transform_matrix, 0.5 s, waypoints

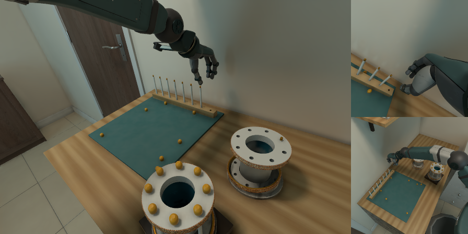R 816 58 174, 14 1 -99, 99 5 14, 31, tips 15 24 124, 21 70 125, 4 70 125. Base. Camera 403 -362 425, 44 70 -57, 79 -61 -13
matrix: -0.054 0.989 0.141 0.816 0.999 0.053 0.010 0.058 0.002 0.141 -0.990 0.174; gripper: 0.031; thumb: 0.015 0.024 0.124; index: 0.021 0.070 0.125; middle: 0.004 0.070 0.125
base: 0.000 0.000 0.000

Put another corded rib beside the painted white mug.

matrix: -0.107 0.985 0.138 0.823 0.994 0.106 0.015 0.096 0.000 0.138 -0.990 0.149; thumb: 0.016 0.024 0.124
